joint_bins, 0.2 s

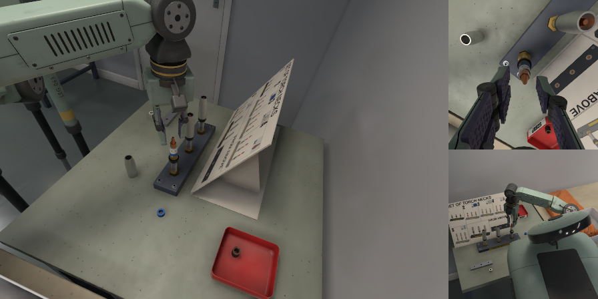R joints 46 116 -72 105 -60 99 104, 646 103 178, 0 0 -100, 62 79 0, 33. Torso joints 618. Base. Camera 899 -192 526, -26 65 -71, 86 49 14

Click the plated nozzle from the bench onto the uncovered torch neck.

138 129 140 136 134 133 131 90 128 128 128 128
